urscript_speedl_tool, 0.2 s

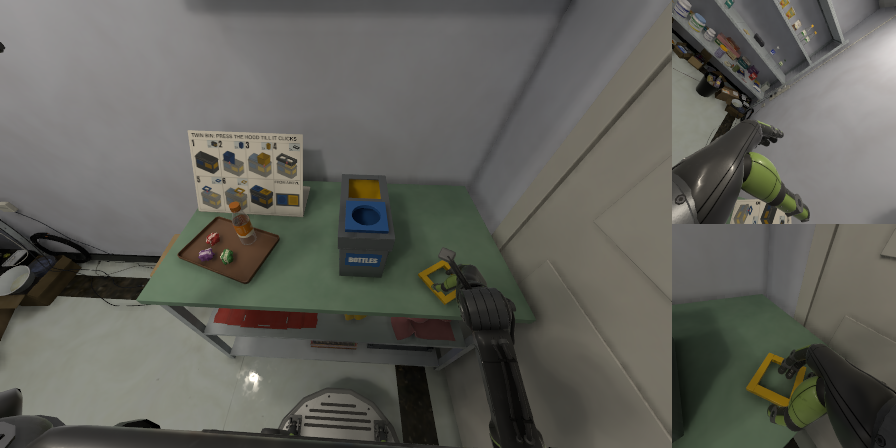R 289 551 307, -23 89 40, 84 -2 54, 46, tips 15 16 124, 24 77 125, 6 77 125, -10 41 66, -22 39 59. L -478 71 340, -12 3 99, 97 -23 12, 96, tips 15 12 123, 21 -106 124, 4 -106 125, -13 -107 122, -28 -104 102. Base. Head 3 47. Camera 643, 0 73 68, 100 0 0

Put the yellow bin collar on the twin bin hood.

speedl(in_tool([-0.078, 0.029, 0.057, -0.10, -0.12, 0.25]), a=5) # right
rq_move(133) # right
set_thumb([0.000, 0.000, 0.000]) # right
set_index([0.000, 0.000, 0.000]) # right
set_middle([0.000, 0.000, 0.000]) # right
set_ring([0.000, 0.000, 0.000]) # right
set_little([0.000, 0.000, 0.000]) # right
speedl(in_tool([0.000, 0.000, 0.000, 0.00, 0.00, 0.00]), a=5) # left
rq_move(0) # left
set_thumb([0.000, 0.000, 0.000]) # left
set_index([0.000, 0.000, 0.000]) # left
set_middle([0.000, 0.000, 0.000]) # left
set_ring([0.000, 0.000, 0.000]) # left
set_little([0.000, 0.000, 0.000]) # left
set_base([0.000, 0.000, 0.00])
set_head([0.00, 0.00])
